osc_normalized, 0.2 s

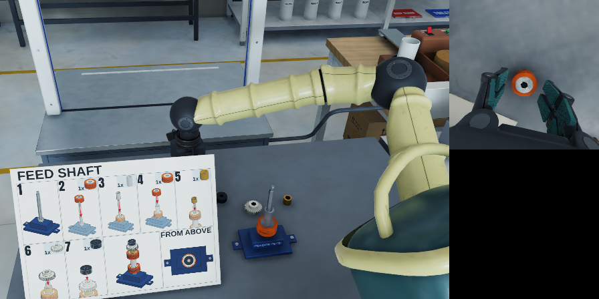R 775 -190 43, 0 0 -100, -28 -96 0, 68. Base. Camera 42 306 850, 60 -51 -61, -62 -78 4

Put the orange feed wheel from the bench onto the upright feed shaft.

[0.002, -0.003, -0.089, 0.000, 0.000, 0.000, -0.21, 0.000, 0.000, 0.000]
